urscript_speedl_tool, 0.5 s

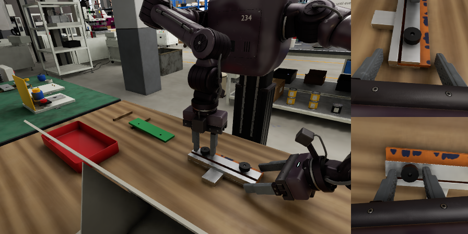R 65 348 502, 0 100 0, 86 0 -52, 40. L 184 370 401, -64 53 56, 65 0 76, 82. Base. Camera 1240, -2 43 90, 100 5 0

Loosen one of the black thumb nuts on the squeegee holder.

speedl(in_tool([0.002, 0.000, 0.001, 0.00, 0.00, 0.00]), a=5) # right
rq_move(227) # right
speedl(in_tool([-0.002, 0.001, 0.001, 0.00, 0.00, 0.00]), a=5) # left
rq_move(144) # left
set_base([0.000, 0.000, 0.000])
